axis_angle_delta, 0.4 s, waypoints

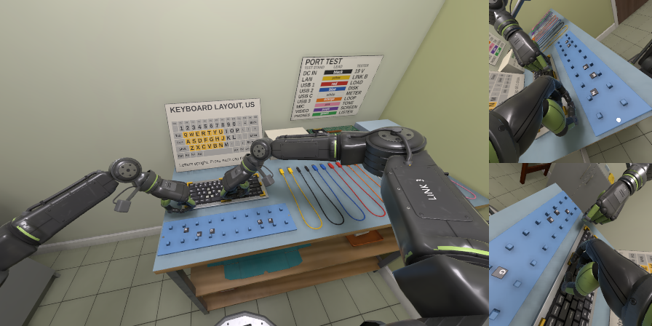R 491 -65 27, 8 -7 -99, -3 100 -7, 11, tips 17 28 107, 17 66 108, 6 43 74, -10 40 66, -21 39 59. L 466 125 27, -1 0 -100, 4 100 0, 4, tips 18 -33 106, 18 -59 108, 7 -45 63, -10 -43 56, -22 -42 51. Base. Camera 107 -16 515, 75 -16 -64, -20 -98 0

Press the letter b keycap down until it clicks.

right position: -7.6 -4.8 -0.4; rotation: 0.46 0.51 0.73 6.0; gripper: 1.1; thumb: 0.0 0.0 0.0; index: 0.0 0.0 0.0; middle: 0.0 0.0 0.0; ring: 0.0 0.0 0.0; little: 0.0 0.0 0.0
left position: 4.0 -2.6 -0.3; rotation: 0.16 0.08 0.98 0.8; gripper: 0.0; thumb: 0.0 -0.5 -0.3; index: 0.1 0.6 -0.3; middle: 0.0 0.0 0.0; ring: 0.0 0.0 0.0; little: 0.0 0.0 0.0
base: 0.0 0.0 0.0
